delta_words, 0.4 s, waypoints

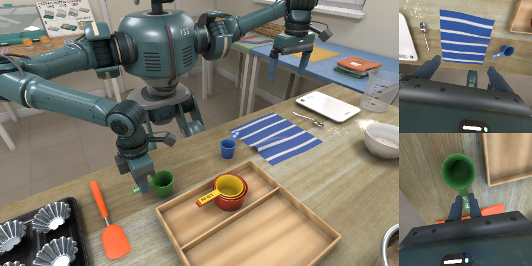R -152 463 394, 0 100 0, 51 0 -86, 17. L 271 285 687, 0 100 0, -91 0 -42, 110. Base. Camera 528, -1 60 80, 100 1 0

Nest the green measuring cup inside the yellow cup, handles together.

R right 53 up 55 near 10 close 17 L right 0 B500500500
